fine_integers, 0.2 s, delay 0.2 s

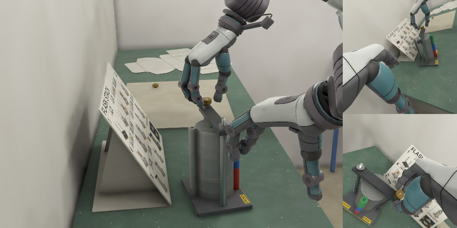R 613 81 243, 0 -1 -100, 95 31 0, 33, tips 21 31 154, 34 84 155, 9 84 155. L 551 501 262, 3 -23 -97, -66 73 -19, 119, tips 22 14 152, 30 -130 154, 6 -130 154. Base. Camera 735 1163 620, -3 -93 -36, -100 4 -4
61278,8132,24336,18410,25379,-75,3254,2073,3130,15364,3365,8411,15494,895,8438,15468,55117,50115,26186,10821,-28698,3452,11900,2152,1361,15192,2991,-12962,15359,582,-13014,15447,0,0,0

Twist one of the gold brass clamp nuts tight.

61330,8121,24381,18445,25316,-92,2349,2173,3680,15364,3365,7911,15494,895,7988,15468,55124,50143,26180,10818,-28695,3453,11900,2152,1361,15192,2991,-12960,15360,581,-13013,15447,-7,-5,-1
